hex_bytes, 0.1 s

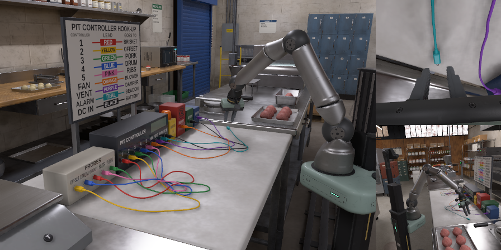R 218 423 1686, -9 91 42, -98 -1 -19, 27. Camera 478, 0 26 97, 100 -1 0

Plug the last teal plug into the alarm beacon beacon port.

8297F586981E802807C1C
